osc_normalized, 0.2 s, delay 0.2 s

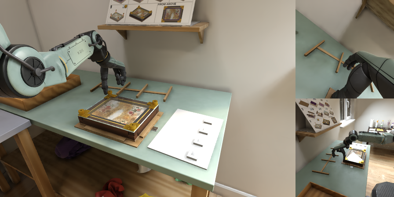R 590 451 72, 2 1 -100, 90 43 2, 90, tips 24 -1 148, 31 108 150, 8 108 150, -13 49 80. Base. Camera 242 -281 411, 53 71 -46, 79 -61 -3

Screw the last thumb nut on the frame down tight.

[0.015, -0.058, 0.003, 0.000, 0.000, 0.000, -0.35, -0.014, 0.009, 0.001, 0.000, 0.000, 0.000, 0.000, 0.000, 0.000, 0.000, 0.000, 0.000, 0.000, 0.000, 0.000]
